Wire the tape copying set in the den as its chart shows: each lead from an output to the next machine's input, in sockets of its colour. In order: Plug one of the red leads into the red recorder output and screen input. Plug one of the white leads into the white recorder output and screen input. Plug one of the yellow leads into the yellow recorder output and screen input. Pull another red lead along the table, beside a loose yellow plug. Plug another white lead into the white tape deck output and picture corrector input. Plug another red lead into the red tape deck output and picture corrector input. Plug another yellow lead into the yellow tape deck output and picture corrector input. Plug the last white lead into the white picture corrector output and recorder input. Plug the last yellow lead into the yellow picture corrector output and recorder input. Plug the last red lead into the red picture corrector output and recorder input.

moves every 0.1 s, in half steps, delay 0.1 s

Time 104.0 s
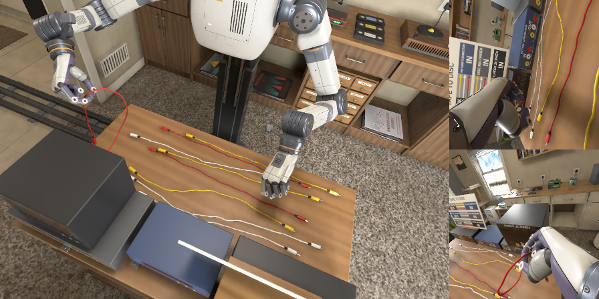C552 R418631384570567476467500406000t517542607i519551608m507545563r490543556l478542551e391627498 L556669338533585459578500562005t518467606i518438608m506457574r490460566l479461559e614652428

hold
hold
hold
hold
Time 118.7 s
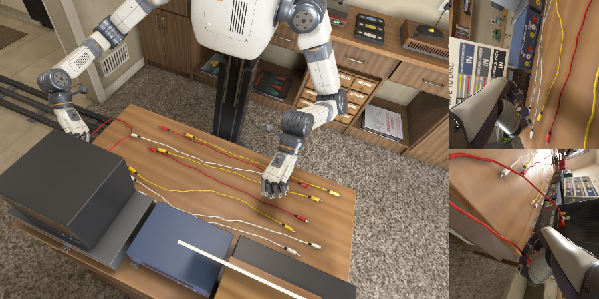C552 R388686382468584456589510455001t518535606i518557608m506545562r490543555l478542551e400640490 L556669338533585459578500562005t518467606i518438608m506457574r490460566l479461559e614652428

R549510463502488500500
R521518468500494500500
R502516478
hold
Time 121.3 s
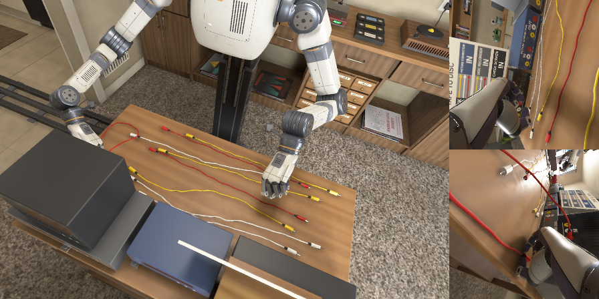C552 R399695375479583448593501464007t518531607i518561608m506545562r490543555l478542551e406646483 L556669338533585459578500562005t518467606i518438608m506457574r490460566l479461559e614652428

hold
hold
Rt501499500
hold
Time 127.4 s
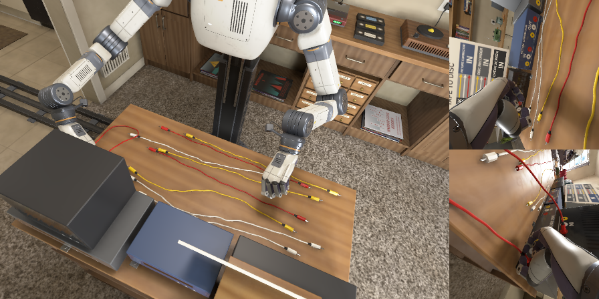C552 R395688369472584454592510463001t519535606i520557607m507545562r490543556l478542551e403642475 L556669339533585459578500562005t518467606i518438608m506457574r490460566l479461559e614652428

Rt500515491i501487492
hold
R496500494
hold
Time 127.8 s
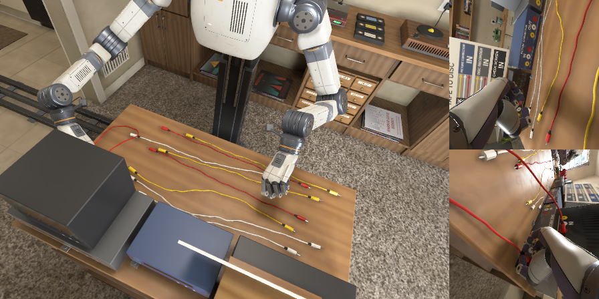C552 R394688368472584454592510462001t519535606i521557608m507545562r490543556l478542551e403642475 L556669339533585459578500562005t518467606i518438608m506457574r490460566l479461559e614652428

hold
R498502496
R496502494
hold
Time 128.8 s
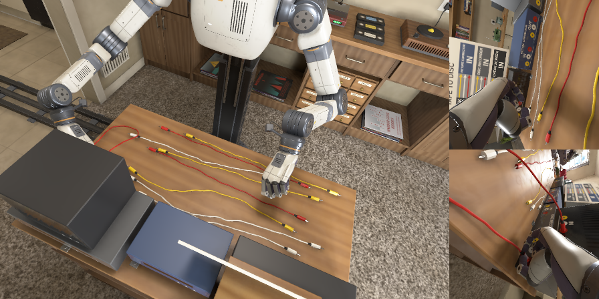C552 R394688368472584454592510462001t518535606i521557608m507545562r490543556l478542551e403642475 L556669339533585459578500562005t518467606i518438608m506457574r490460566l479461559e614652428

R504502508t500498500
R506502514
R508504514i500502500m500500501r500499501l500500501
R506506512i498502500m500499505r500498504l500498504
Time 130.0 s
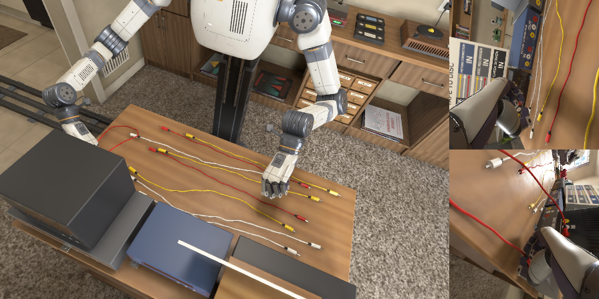C552 R396689371472584454592510462001t518535607i519559608m507543574r490540565l479539559e403643479 L556669338533585459578500562005t518467606i518438608m506457574r490460566l479461559e614652428

Ri500495500
Rt500496500i500495500
Rt500497500i500499500
Rt500504497i501495497m500500498r500500499l500500499
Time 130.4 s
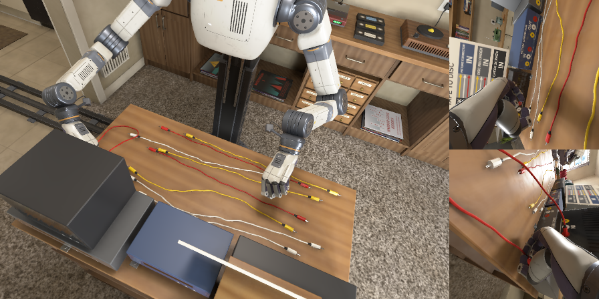C552 R396689371472584454592510462000t518536607i519554608m507543575r490540566l479539559e403643479 L556669338533585459578500562005t518467606i518438608m506457574r490460566l479461559e614652428

Rt501509495i502493495m500500497r500500497l501500497
Rm500500497
Rm500500497r500500497
Rt500507497i500494497m500500497r500500497l501500497
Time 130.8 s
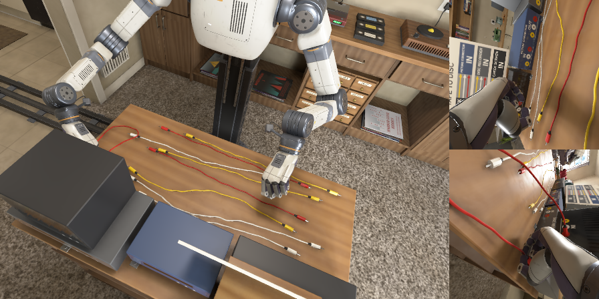C552 R396689371472584454592510462000t518537605i521552607m507543572r490540563l479539557e403643479 L556669338533585459578500562005t518467606i518438608m506457574r490460566l479461559e614652428

Rm500500497
Rm500500497r500500497
Rm500500497r500501497l500500498
Rm500500497
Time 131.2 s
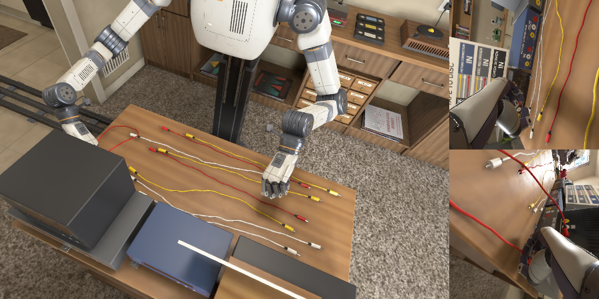C552 R396689371472584454592510462000t518537606i520552607m507543568r490540560l479539554e403643479 L556669338533585459578500562005t518467606i518438608m506457574r490460566l479461559e614652428

R498500496m500500497r500501498l500501498
R496500492m500500497r500501498
R496500488m500501498l500501499
R494498486t501509496i501492496r500501499l500501499
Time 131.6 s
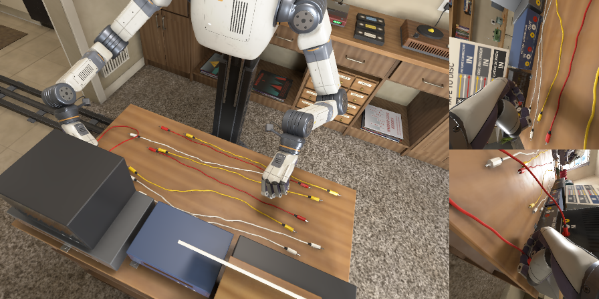C552 R396689371472584454592510463000t518537605i520552607m507543564r490541557l479540552e403643478 L556669339533585459578500562005t518467606i518438608m506457574r490460566l479461559e614652428

R494498484t501511495i501491495m500501499r499501499
R492498482t501513494i502489494m500501499l500501499
Rt501514493i502488493r499501499
R494498488t501515492i502487492r500501499l500501500
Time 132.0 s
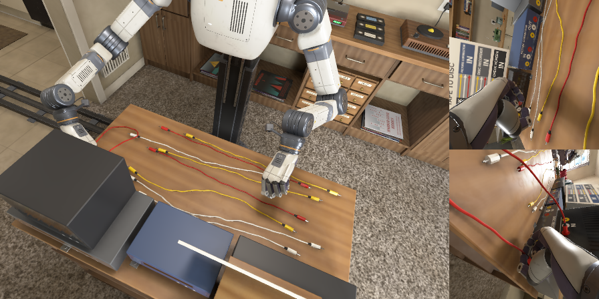C552 R395689370472584454592510462000t518538605i520552606m507545563r490542556l478541551e404642476 L556669339533585459578500562005t518467606i518438608m506457574r490460566l479461559e614652428

Rt502516491i503486491
hold
hold
R498498496
R500498500
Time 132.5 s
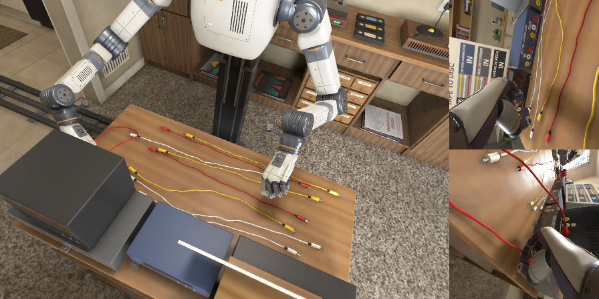C552 R395690369472584454592510463000t519538605i520552606m507545563r490543556l478542551e404642476 L556669339533585459578500562005t518467606i518438608m506457574r490460566l479461559e614652428

R500498504
R502498504
hold
Rt501512494i502490494
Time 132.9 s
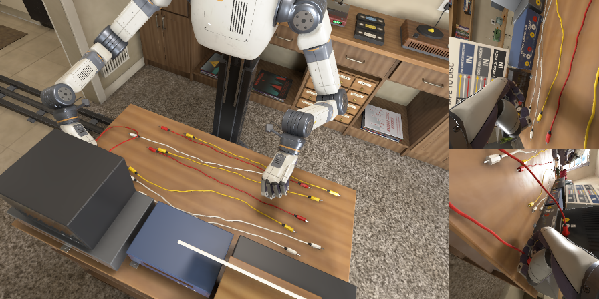C552 R396689370472584454592510462000t518538605i519551606m507545563r490543556l478542551e403642477 L556669338533585459578500562005t518467606i518438608m506457574r490460566l479461559e614652428

Rt500507497i501494497r500501499l500500499
hold
R500500502
hold
Rr500500501l501500501
R500500504
hold
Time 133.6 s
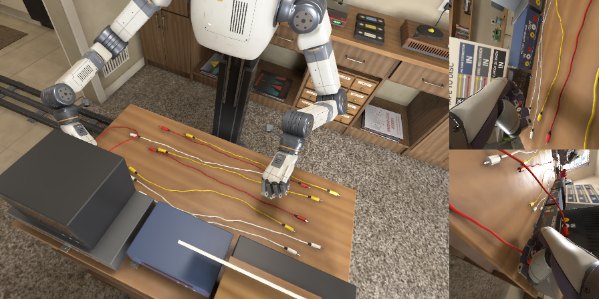C552 R396689370472584454592510462000t518537606i519552607m507545563r490543556l478542551e403642478 L556669338533585459578500562005t518467606i518438608m506457574r490460566l479461559e614652428

Rt501509496i502492496
Rt501511495i502491495
Rt501512493i502489493
Rt502514492i503487492
Rt501512493i502489493m500500501r500499500
R500500498t501505496i501497497m500499505r500500503l500499501
Rt500498500i499506500m500498508r500496506l500499504
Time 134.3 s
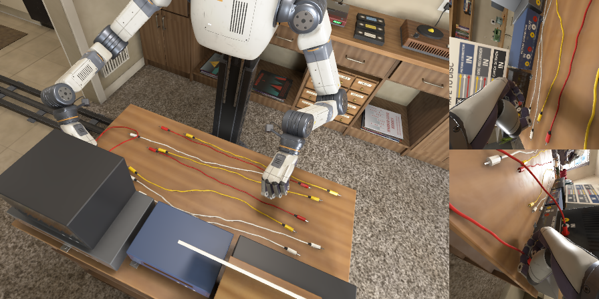C552 R396689370472584454592510462000t518538606i519552607m507545563r490543556l478542551e403642478 L556670338533585459578500562005t518467606i518438608m506457574r490460566l479461559e614652428

Rt499495500i498509500m500500507r500498505l501498505
Rt500494501i498509501m500500506r500499503l500499504
Rm499500505r500500502
Rt500498500i500502500r500500502l500500502
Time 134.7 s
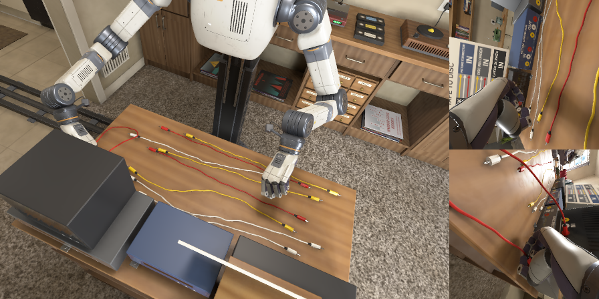C552 R396689370472584454592510462004t518533606i518561608m507544572r490541562l478540556e403642477 L556669338533585459578500562005t518467606i518438608m506457574r490460566l479461559e614652428

Rr500500502
Rt500501500i500499500r500500502
R500500498r500500502l500500502
Rr500500502
hold
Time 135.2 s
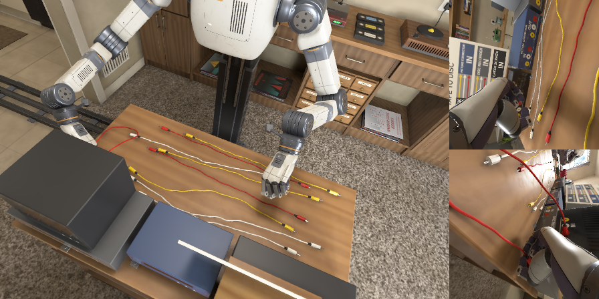C552 R396689370472584454592510462004t518533607i518561608m506543574r490541566l478540559e403642477 L556669338533585459578500562005t518467606i518438608m506457574r490460566l479461559e614652428

Rl501499501
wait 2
R506482514t500496500i500503500 L510504490500494498500t500503500i500498499
R513460528 L520508480498490498500
R519434536500508498500 L529512469498486498500i500498500
R523416534498516494500 L535514465498484500500
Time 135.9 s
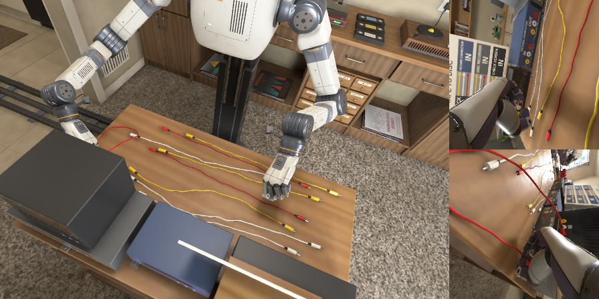C552 R397684373472584454592510462008t518530607i518564608m506543575r490541566l479539560e401641482 L558670336535585460576499565008t517470606i518436607m506457574r490460566l479461559e613652427

R527404528496526490500 L537514461498482500500
R530400519494532488500 L539516461498480500500
R544412509496536490500 L535516463500482498500
R558434499498538492500 L531514469500484498500
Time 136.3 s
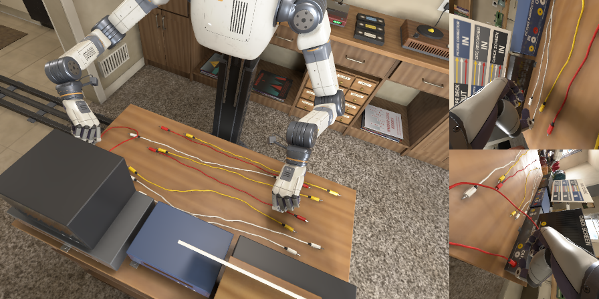C552 R401668378470584456586504448009t518529607i518564608m506543575r490541566l479539560e399638489 L565673330539584463568500573009t518470606i518436608m506456574r490460566l479461559e612653426

R576462485498540496500 L526510474500488498500
R588480476498542498500 L522510478498490500500
R593492470500542500500e565560441 L522508480498490500500
R593494470500540500500e577562431 L520508480498490500500
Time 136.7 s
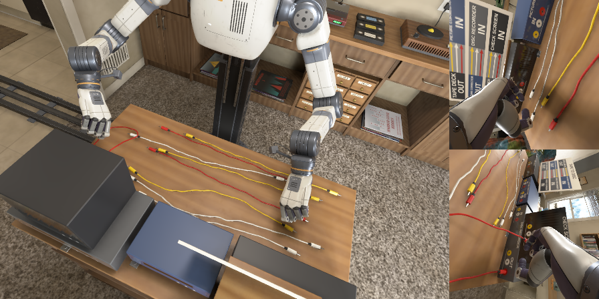C552 R417659376460585465567500426009t518529607i518564608m506543575r490541566l479539560e406646483 L571676324543584467561500579009t518470606i518436608m506456574r490460566l479461559e609653424

R593498468500540500500 L520508480500490498500
R595500466500540500500 L520508480500490498500
R601506460500540500500 L524510478500490498500
R605514456500536502500 L526510474500488500500
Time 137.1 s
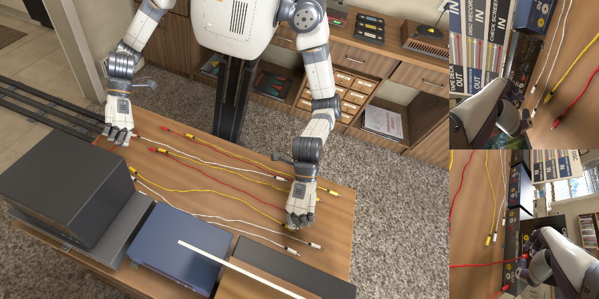C552 R432659371454585475548500412009t518529607i518564608m506543575r490541566l479539560e419654472 L574677321546583470556499583009t518470606i518436608m506456574r490460566l479461559e608654422

R605526450500530502500 L527512471498486500500
R599534448500522502500e565500431 L527512471498486500500
R599540446500520502500e539484427 L526512474498488498500
R595538446500520502500e545480427 L525508472498488498500
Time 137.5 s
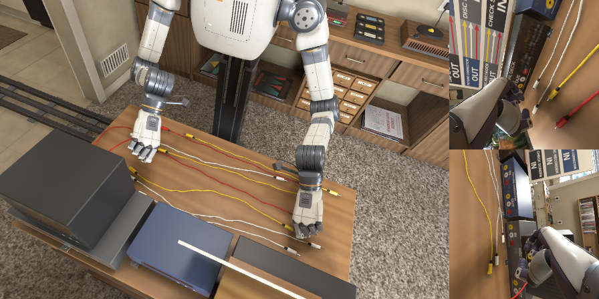C552 R452663362449585486528501404009t518529607i518564608m506543575r490541566l479539560e436658457 L579679316548583473548500587009t518470606i518436608m506456574r490460566l479461559e606654420

R597528450500522500500e575488433 L527512471500486500500
R595514458500524498500e589488440 L531512469500484500500
R577502471498524500500e567482449 L528510475500488500500
R554496481498518500500e535478457 L518506484498492498500
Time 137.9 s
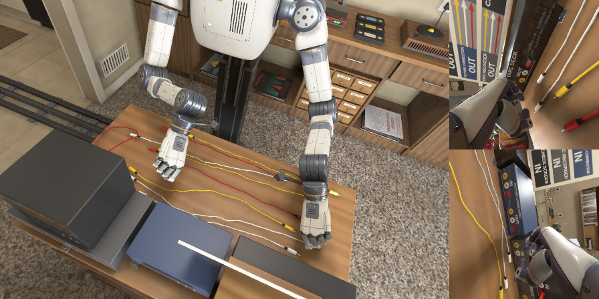C552 R470669353447585494514501401009t518529607i518564608m506543575r490541566l479539560e449655444 L585681310551583478540500592009t518470606i518436608m506456574r490460566l479461559e604654416

R524496492498510500500e510486474 L508504492
hold
R500500500 L500500500500500500500
hold
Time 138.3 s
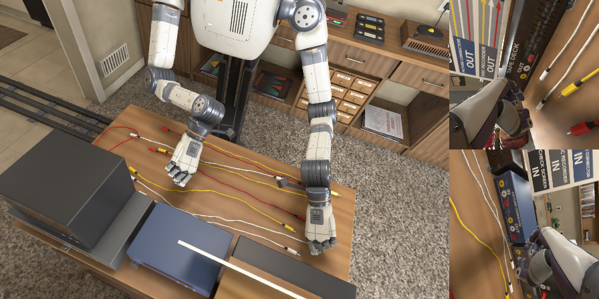C552 R477668351447585497505500400009t518529607i518564608m506543575r490541566l479539560e453652438 L587682308553582479537500593009t518470606i518436608m506456574r490460566l479461559e603654415

hold
hold
hold
L498520502500496500500
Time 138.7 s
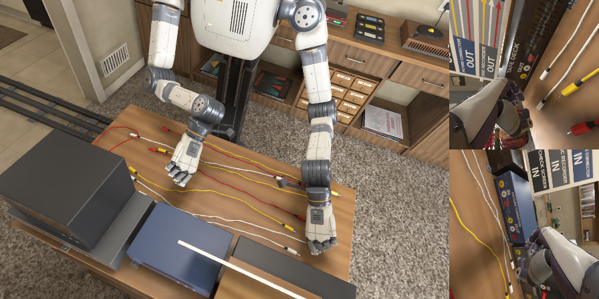C552 R478668351447585497505500400009t518529607i518564608m506543575r490541566l479539560e453652438 L588682308553582479537500593009t518470606i518436608m506456574r490460566l479461559e603654415

L496542502500494502500
L496556504
L498552502500496500500
L498542502
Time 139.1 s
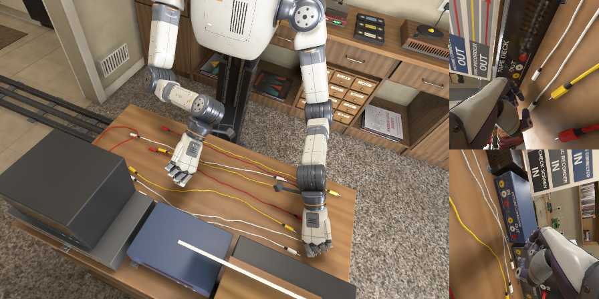C552 R477668351447585497505500400009t518529607i518564608m506543575r490541566l479539560e453652438 L587690309552583481534500594009t518470606i518436608m506456574r490460566l479461559e600655416

L498528500
L500514500
hold
hold
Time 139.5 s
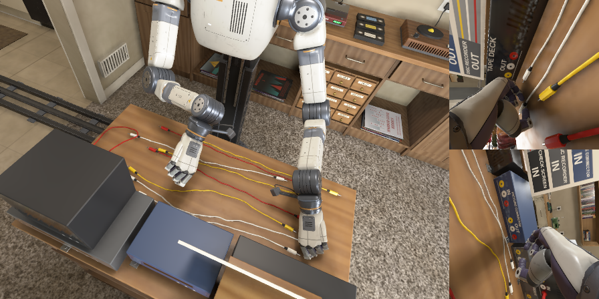C552 R477668351447585497505500400009t518529607i518564608m506543575r490541566l479539560e453652438 L587695309553583481533500594009t518470606i518436608m506456574r490460566l479461559e599657417

Lt500495500i500505500
hold
Li500505500
Li501505500
Li501505500
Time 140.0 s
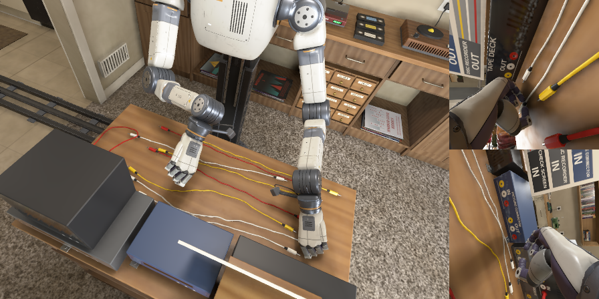C552 R477668351447585497505500400009t518529607i518564608m506543575r490541566l479539560e453652438 L587695309553583481533500594002t518466606i518440608m506457574r490460566l479461559e598657417

Lt500499500i501505500
Lt500499499i500502499
Lt501493495i501507495m500500498r500500497l500499498
Lt502487492i502512492m501500497l501500497
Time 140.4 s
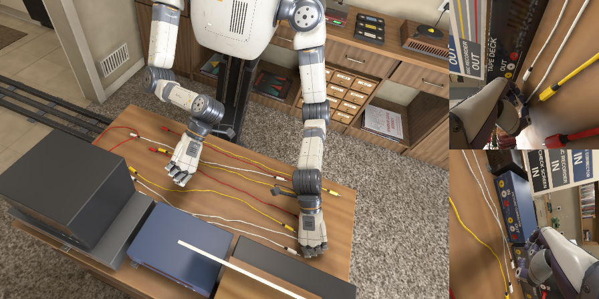C552 R477668351447585497505500400009t518529607i518564608m506543575r490541566l479539560e453652438 L587695309553583481533500594001t517466606i519442608m506457574r490460566l479461559e598657417

Lt501488494i502511493r500500497l501499497
Lt501491495i502509494m500500497r500500497l501499497
Li502508495m500500497r500500497
Lt501495497i501505497m500500497r500500497l500500498
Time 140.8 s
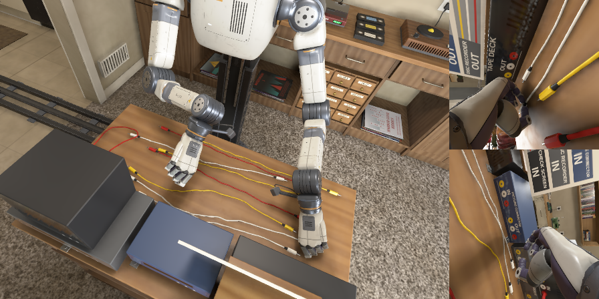C552 R477668351447585497505500400009t518529607i518564608m506543575r490541566l479539560e453652438 L587695309553583481533500594001t518465606i518443607m506456570r490460562l479460555e599657417

Li501506497m500500497r500500497l500500498
Lt501493497i501507496m500500497l500500498
Lt501496498i501505497m500500497r500499497l500499498
L500490500500498496500m500500497l500499498
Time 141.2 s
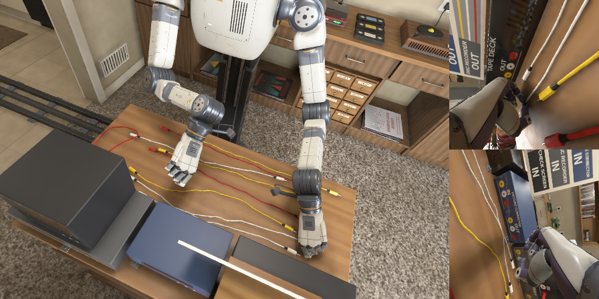C552 R477668351447585497505500400009t518529607i518564608m506543575r490541566l479539560e453652438 L587695309553583481533500594001t518465605i519442607m507456567r490460559l479460553e599657417

L498470502498496490500
L496448506494496484500t500494497i501507497m500499498r499499499l500499499
L494438514492494478500
L496432524490492476500
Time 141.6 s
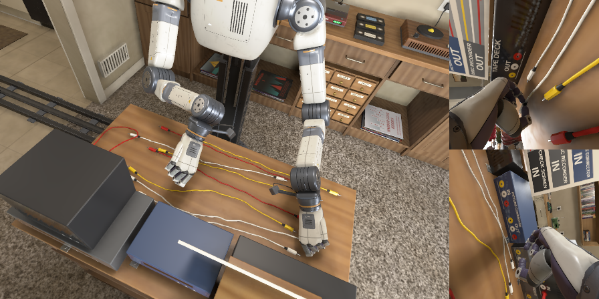C552 R477668351447585497505500400009t518529607i518564608m506543575r490541566l479539560e453652438 L587688310559578481531500595001t518465606i519443607m507456563r490459557l478459551e598657417

L499424534488490474500t500493497r500498499
L501420540487490472500t501491496i502509496
L501416546485490472500t501489495i502510495
L503418548485490472500t501488494i502512493
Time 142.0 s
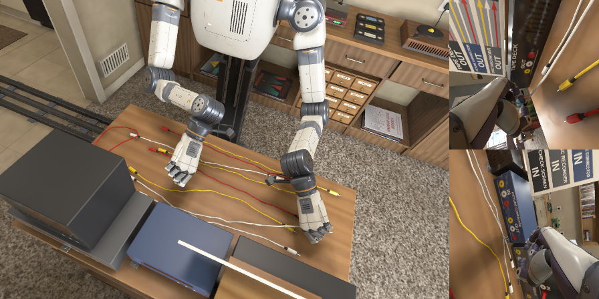C552 R477668351447585497505500400009t518529607i518564608m506543575r490541566l479539560e453652438 L587675315571567479526503596001t518465606i519443608m507455563r490457556l478458551e598658419

L505420550485488472500t501486493i502513492
L505424548488490474500t502485492i503514491
L507430546490490478500
L509434546490492480500t502484491i503515490
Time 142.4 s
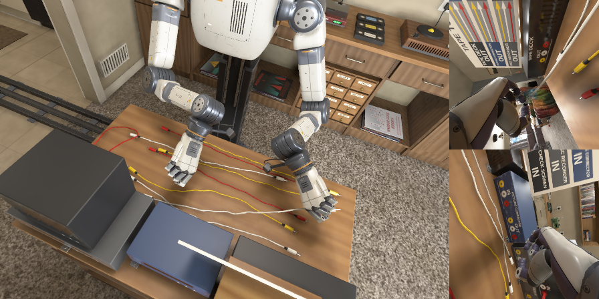C552 R477668351447585497505500400009t518529607i518564608m506543575r490541566l479539560e453652438 L588657326584550478520508598001t518465606i518443608m507455563r490457556l478458551e600658423

L509436544490492482500
L509436546490494482500
L509438544492494484500
L511442542492494484500t501486492i503514492
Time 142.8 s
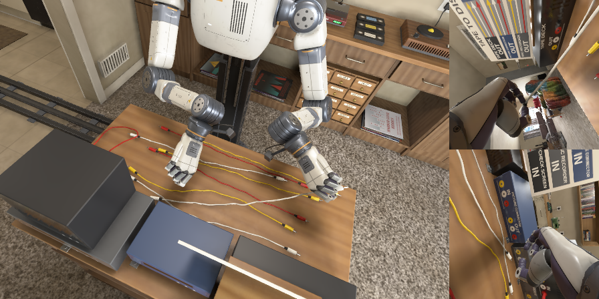C552 R477668351447585497505500400009t518529607i518564608m506543575r490541566l479539560e453652438 L590646333589540479518513598001t518465606i519443608m507455563r490457556l478458551e601658424

L509452536492494486500t501485492i503515491
L506466524t501486492i503514492
L502484512498496496500t501490495i502510494m500499499
Lt500492496i501508496
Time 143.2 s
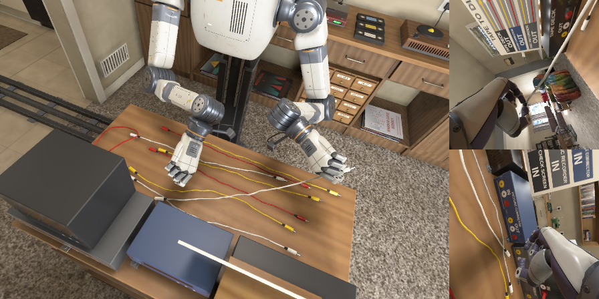C552 R477668351447585497505500400009t518529607i518564608m506543575r490541566l479539560e453652438 L591635341593531480516516597001t518465607i518443609m507455563r490457556l478458551e604657425

hold
hold
Li502508495
hold
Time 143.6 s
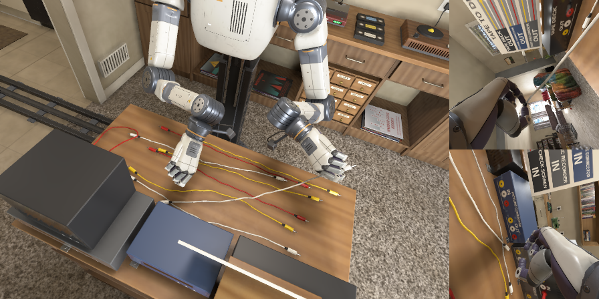C552 R477668351447585497505500400009t518529607i518564608m506543575r490541566l479539560e453652438 L591635341593530481515516598001t517465607i518443609m507454562r490457556l478458551e603657425

hold
hold
L514498502e518492504
L528496501
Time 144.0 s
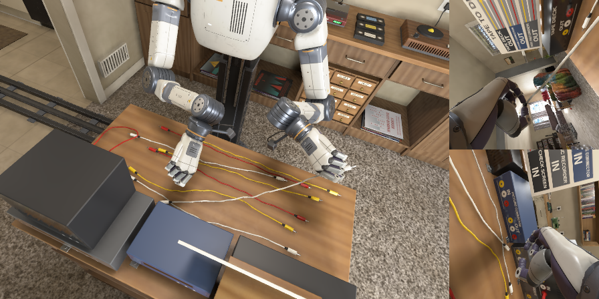C552 R477668351447585497505500400009t518529607i518564608m506543575r490541566l479539560e453652438 L591635341593530481515516598001t517465606i519443609m507454562r490457556l478458551e604657425

L538496503
L538496503
L538496503500498500500
L536496503
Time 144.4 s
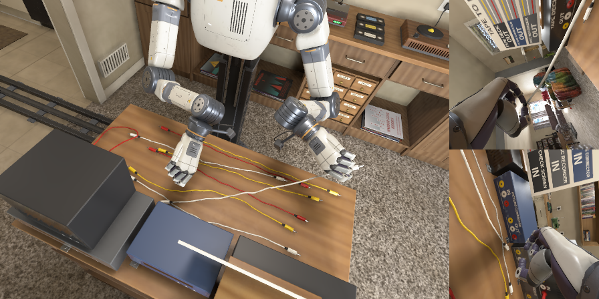C552 R478668351447585497505500400009t518529607i518564608m506543575r490541566l479539560e453652438 L598635341593530481515516598001t517465606i519443609m507454562r490457556l478458551e609655428

L534498503
L530498503
L522496502
hold
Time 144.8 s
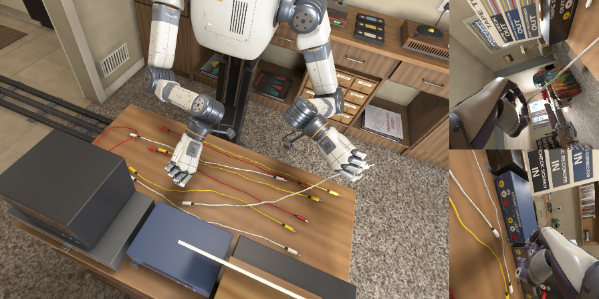C552 R477668351447585497505500400009t518529607i518564608m506543575r490541566l479539560e453652438 L605634342594530482514516598001t517465606i519443609m507454562r490457556l478458551e614652431

hold
hold
Lt502493496
R506506496e500496494 L506512500500498502500
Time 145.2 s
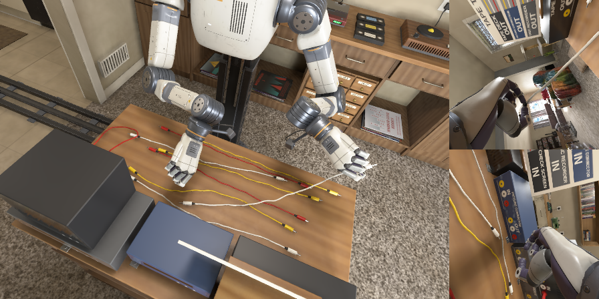C552 R477668351447585497505500400009t518529607i518564608m506543575r490541566l479539560e453652438 L605634342594530482514516598001t517465606i519443609m507454562r490457556l478458551e614652431

R514514488500502500500e498486482 L518530500502498506500
R522524478500504502500e499478472 L528548499504498512500
R528528473500504502500e503474466 L534558497506498516500
R531532471500504502500e509474464 L538562497506498516500
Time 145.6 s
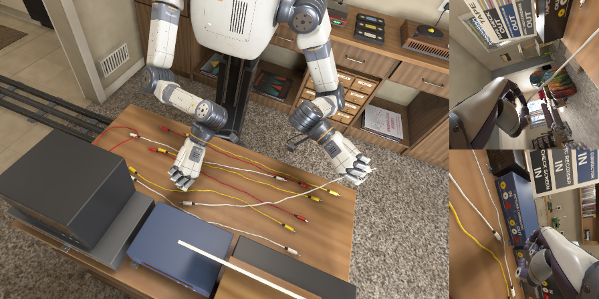C552 R480671348446584498503500400009t518529607i518564608m506543575r490541566l479539560e453650435 L609640342592535483512515598002t518466606i519443608m507454562r490457556l478458551e614652434

R531532471500504502500e511472464 L538562499506498516500
R529532471500504502500e515470466 L538562499506498516500
R529532471e519470468 L538562499506498516500
R528530473500502502500e519470470 L536558499506498516500
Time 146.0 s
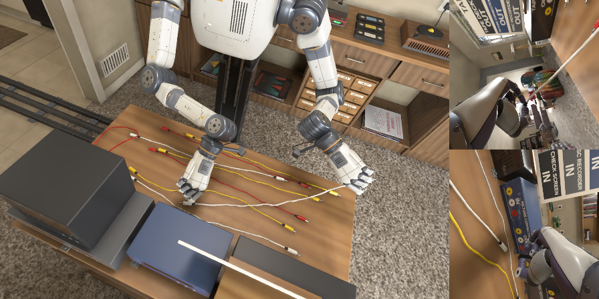C552 R487678342445583500500500400009t518529607i518564608m506543575r490541566l479539560e456643427 L617654342588547487508512599002t518466606i519443608m507454562r490457556l478458551e616652442

R526526478498504502500e519470470 L530552499504498514500
R518518486e514478478 L520536498502498510500t501491496
R508508492 L510518500t501492497
hold
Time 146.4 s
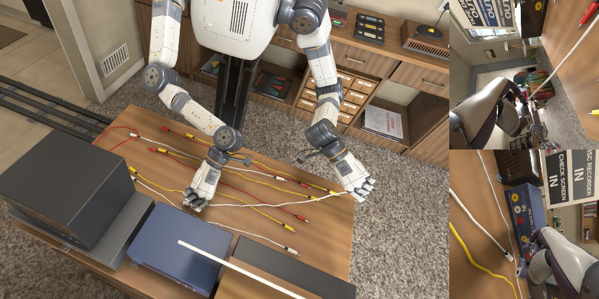C552 R490682339444583501499500400009t518529607i518564608m506543575r490541566l479539560e459638422 L621662342584553489506510599002t518466606i519443608m507454562r490457556l478458551e616652444

hold
hold
hold
R494522500502498500500e490498498
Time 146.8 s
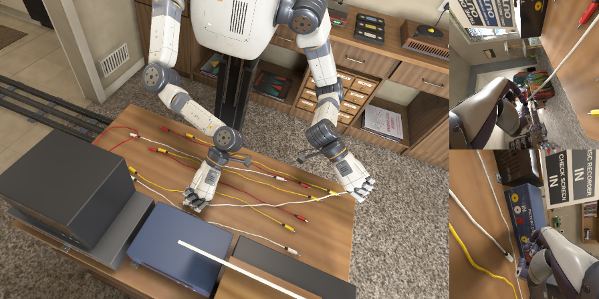C552 R490682338444583500499500400009t518529607i518564608m506543575r490541566l479539560e459638422 L621662342584553489506510599001t518466607i519443608m507454562r490457556l478458551e616652445

R488542502e484494496
R484556502502498500500e482494496
R488554500e488492498
R494544500e496494498
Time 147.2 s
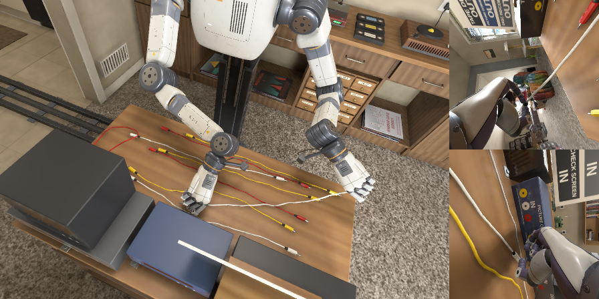C552 R488690339444583501500501400009t518529607i518564608m506543575r490541566l479539560e457637422 L621662342584553489506510599001t518466607i519443608m507454562r490457556l478458551e616652445

R498530500e498492496
hold
R500506500
Ri499500500
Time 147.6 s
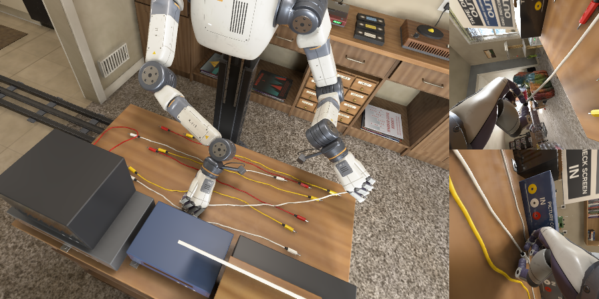C552 R488695339444583500500500400009t518529607i518564608m506543575r490541566l479539560e457636421 L621662342584553489506510599001t518466607i519443608m507454562r490457556l478458551e616652445

hold
Ri499501500
Rt500505500i500495500
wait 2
R500502500500500500500i500495500
